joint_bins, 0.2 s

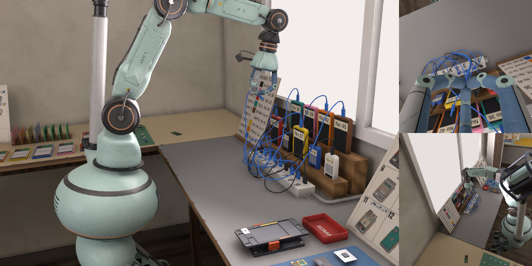R joints 11 14 84 4 85 -47, 435 -68 272, -19 9 -98, 80 59 -11, 1, tips 0 -9 132, 8 5 132, -6 4 130. Torso joints 257. Base. Camera -208 -1157 515, 34 89 -29, 93 -37 -4

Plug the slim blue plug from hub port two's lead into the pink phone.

130 145 102 124 135 107 0 128 128 128 128 128 128 128 128 128 128 128 128 128
